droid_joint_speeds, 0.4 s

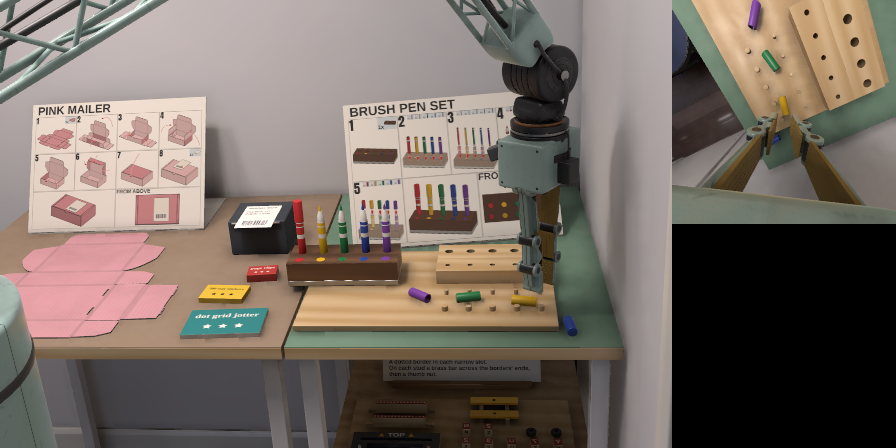R joints 51 63 78 -1 39 -107, 605 -726 857, -1 0 -100, 82 -57 -1, 27. Torso joints 252. Base. Camera -761 -641 1519, 91 16 -38, 14 -99 -9

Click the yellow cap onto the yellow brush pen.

[0.01, 0.02, -0.02, 0.02, 0.00, -0.02, 0.85, 0.000, 0.000, 0.000, 0.000]
